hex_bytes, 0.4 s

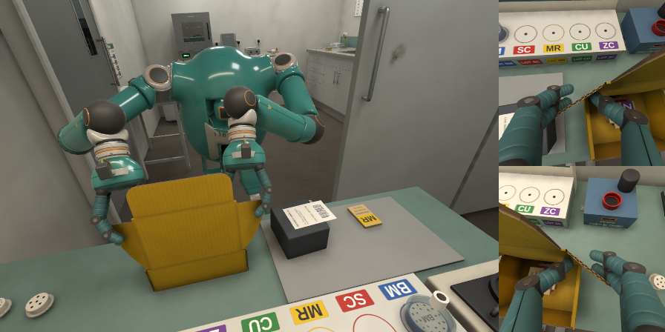R -250 329 326, 20 81 -55, -93 -1 -36, 24, tips 0 -21 145, 12 19 147, -12 22 147. L -21 330 376, 3 82 -58, -100 -1 -7, 25, tips 0 21 146, 12 -20 146, -12 -23 147. Base. Camera 504, -3 51 86, 100 5 0

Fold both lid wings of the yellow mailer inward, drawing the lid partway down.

79875E7B962E805A91D0D8008008008008008008007F17F778B8A57BC9BD807584D24800800800800800800800819802800800800
